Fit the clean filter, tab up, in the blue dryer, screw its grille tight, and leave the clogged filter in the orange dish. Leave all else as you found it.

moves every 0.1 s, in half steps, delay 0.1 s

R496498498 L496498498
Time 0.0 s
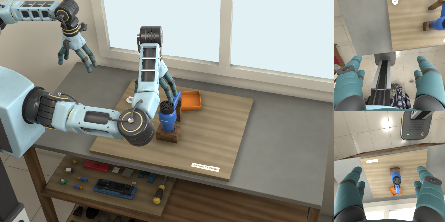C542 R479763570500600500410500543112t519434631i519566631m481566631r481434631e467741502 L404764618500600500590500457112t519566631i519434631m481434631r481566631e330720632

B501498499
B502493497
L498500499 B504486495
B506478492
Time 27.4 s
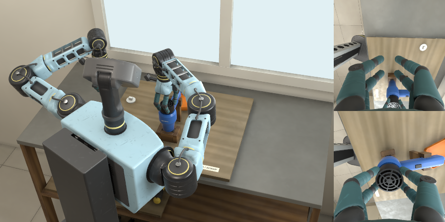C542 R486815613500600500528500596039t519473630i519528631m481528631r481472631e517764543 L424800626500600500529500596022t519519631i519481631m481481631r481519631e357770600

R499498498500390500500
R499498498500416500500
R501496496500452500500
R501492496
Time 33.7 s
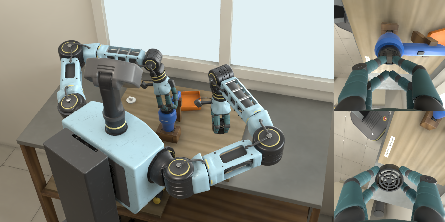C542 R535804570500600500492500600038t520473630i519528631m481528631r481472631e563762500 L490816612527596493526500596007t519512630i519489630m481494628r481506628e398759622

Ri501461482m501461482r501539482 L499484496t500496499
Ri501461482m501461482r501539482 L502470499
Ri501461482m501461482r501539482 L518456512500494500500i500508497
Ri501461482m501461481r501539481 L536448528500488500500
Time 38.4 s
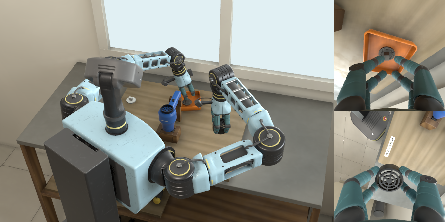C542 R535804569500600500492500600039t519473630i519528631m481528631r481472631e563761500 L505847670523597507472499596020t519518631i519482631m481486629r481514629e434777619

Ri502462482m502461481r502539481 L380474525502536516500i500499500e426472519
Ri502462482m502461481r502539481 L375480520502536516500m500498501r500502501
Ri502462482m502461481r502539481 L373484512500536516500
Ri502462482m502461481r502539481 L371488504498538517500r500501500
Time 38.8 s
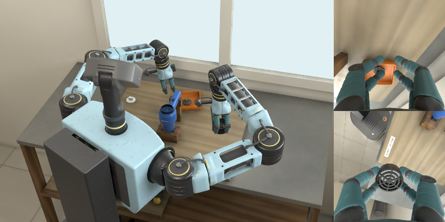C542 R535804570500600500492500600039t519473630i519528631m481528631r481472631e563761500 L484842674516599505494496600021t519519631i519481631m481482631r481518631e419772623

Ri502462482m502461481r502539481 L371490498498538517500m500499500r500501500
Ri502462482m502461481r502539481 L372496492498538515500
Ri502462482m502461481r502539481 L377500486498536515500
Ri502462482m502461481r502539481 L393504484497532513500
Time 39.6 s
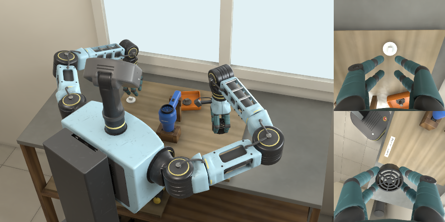C542 R534804570500600500492500600039t519473630i519528631m481528631r481472631e563761500 L446843672501600500533500594021t519519631i519481631m481481631r481519631e391769621

Ri502462482m502461481r502539481 L495504495499502502500
Ri502462482m502461481r502539481
Ri502462482m502461481r502539481 L499500496
Ri502462482m502461481r502539481
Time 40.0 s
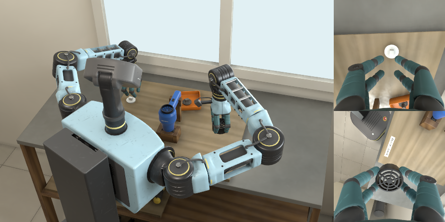C542 R535804570500600500492500600039t519473630i519528631m481528631r481472631e563761500 L445844672500600499534501594021t519519631i519481631m481481631r481519631e390770621

Ri502462482m502461481r502539481
Ri502462482m502461481r502539481
Ri502462482m502461481r502539481
Ri502462482m502461481r502539481
Ri502462482m502461481r502539481 L501496496
Ri502462482m502461481r502539481
Ri502462482m502461481r502539481
Ri502462482m502461481r502539481 L501498498
Ri502462482m502461481r502539481
Ri502462482m502461481r502539481
Ri502462482m502461481r502539481
Ri502462482m502461481r502539481 L501506498502502499500
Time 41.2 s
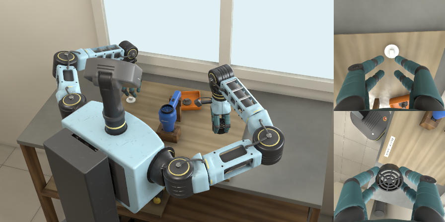C542 R535804570500600500492500600039t519473630i519528631m481528631r481472631e563761500 L445844672500600499534501594021t519519631i519481631m481481631r481519631e390770621

Ri502462482m502461481r502539481 L502518501
Ri502462482m502461481r502539481 L505532505502502499500
Ri502462482m502461481r502539481 L505540505502502499500
Ri502462482m502461481r502539481 L502542501
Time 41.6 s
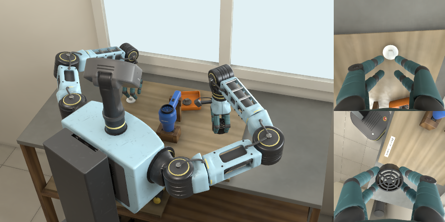C542 R535804570500600500492500600039t519473630i519528631m481528631r481472631e563761500 L446848672500600500535500594021t519519631i519481631m481481631r481519631e392771621

Ri502462482m502461481r502539481 L500534500
Ri502462482m502461481r502539481 L499522498
Ri502462482m502461481r502539481 L499510498
Ri502462482m502461481r502539481
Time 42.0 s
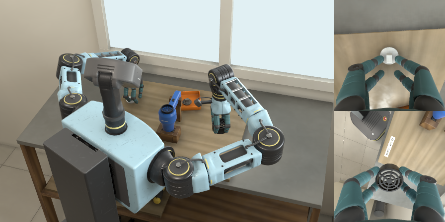C542 R535804570500600500492500600039t519473630i519528631m481528631r481472631e563761500 L446854673500600500536500593021t519519631i519481631m481481631r481519631e394773622

Ri502462482m502461481r502539481
Ri502462482m502461481r502539481
Ri502462482m502461481r502539481
Ri503462482m502461481r502539481 Lt500496500i500505500m500505500r500495500
Ri503462482m502461481r502539481
Ri503462482m502461481r502539481 Lt500496500
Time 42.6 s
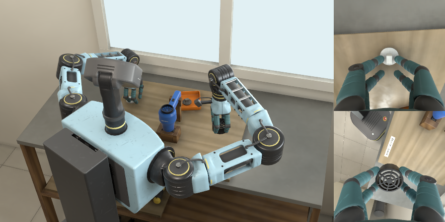C542 R535804570500600500492500600039t519473630i519528631m481528631r481472631e563761500 L446854673500600500536500593018t519517631i519483631m481483631r481517631e394773622

Ri503462482m502461481r502539481 Lt500496500i500505500m500505500r500495500
Ri503462482m502461481r502539481 Lt500496500i500504500m500504500r500496500
Ri503462482m502461481r502539481 Lt500498500i500503499m500503499r500497499
Ri503462482m503461481r502539481 Lt500494498i500510496m500509496r500491496
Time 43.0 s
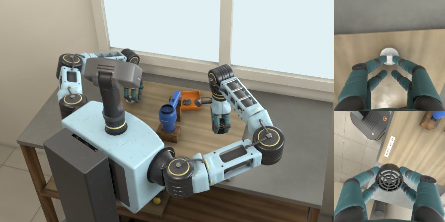C542 R535804570500600500492500600039t519473630i519528631m481528631r481472631e563761500 L446854673500600500536500593010t519513631i519487631m481488631r481512631e394773622

Ri503462482m503461481r503539481 Lt500490495i500517492m500515492r500485492
Ri503462482m503461481r503539481 L503488495t500488494i500518491m500516492r500484492
Ri503462482m503461481r503539481 L506472490t500488495i500518492m500513494r500487494
Ri503462482m503461481r503539481 L514452476
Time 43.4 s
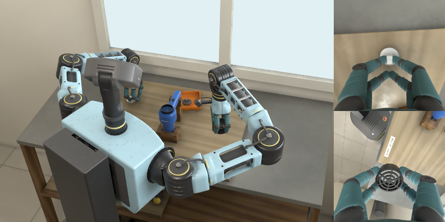C542 R535804570500600500492500600039t519473630i519528631m481528631r481472631e563761500 L446853673500600500536500593007t519511630i519489630m481494628r481506628e394773622

Ri503462482m503461481r503539481 L530434455
Ri503462482m503461481r503539481 L545422435i500518491
Ri503462482m503461481r503539481 L554416422e495468497
Ri503462482m503461481r503539481 L559416417e504470501
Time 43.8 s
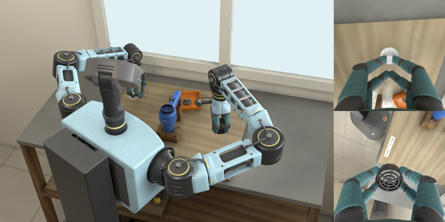C542 R535804570500600500492500600039t519473630i519528631m481528631r481472631e563761500 L453840663500600501536499593006t519511630i519489630m481494628r481505628e390768621

Ri503462482m503461481r503539481 L560418414e513470503
Ri503462482m503461481r503539481 L560422412e522472505
Ri503462482m503461481r503539481 L561424410
Ri503462482m503461481r503539481 L563426407
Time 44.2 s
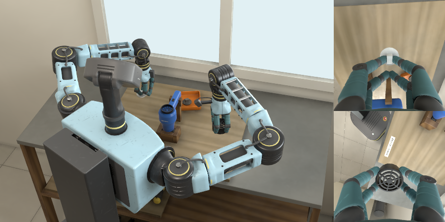C542 R535804570500600500492500600039t519473630i519528631m481528631r481472631e563761500 L463827650500600501536499593006t519511630i519489630m481494628r481505628e391764621

Ri503462482m503461481r503539481 L565428407
Ri503462482m503461481r503539481 L567430406
Ri503462482m503461481r503539481 L566434404
Ri503462482m503461481r503539481 L568440402
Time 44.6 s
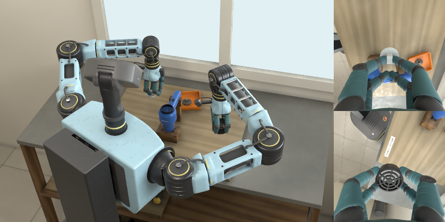C542 R535804570500600500492500600039t519473630i519528631m481528631r481472631e563761500 L474814633500600501536499593006t519511630i519489630m481494628r481505628e397759622

Ri503462482m503461481r503539481 L569448400
Ri503462482m503461481r503539481 L564468405e572474498
Ri503462482m503461481r503539481 L554494420e561482497
Ri503462482m503461481r503539481 L537514445
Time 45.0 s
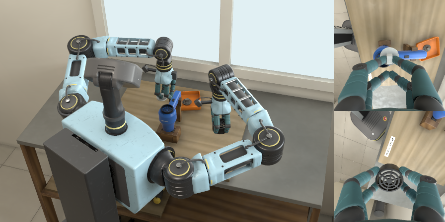C542 R535804570500600500492500600039t519473630i519528631m481528631r481472631e563761500 L486806616500600501536499593006t519511630i519489630m481494628r481505628e409754622

Ri503462482m503461481r503539481 L519522470
Ri503462482m503461481r503539481 L505520488
Ri503462482m503461481r503539481 L499512498
Ri503462482m503461481r503539481 L498506499
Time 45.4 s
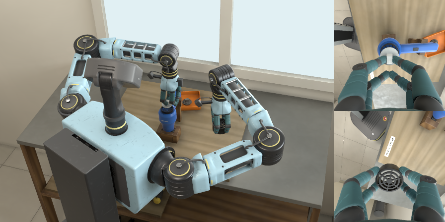C542 R535804570500600500492500600039t519473630i519528631m481528631r481472631e563761500 L490810611500600500536500593006t519511630i519489630m481494628r481505628e414754622

Ri503462482m503461481r503539481
Ri503462482m503461481r503539481
Ri503462482m503461481r503539481
Ri503462482m503461481r503539481
Ri503462482m503461481r503539481
Ri503462482m503461481r503539481
Ri503462482m503461481r503539481
Ri503462482m503461481r503539481 L498500499
Ri503462482m503461481r503539481
Ri503462482m503461481r503539481
Ri503462482m503461481r503539481
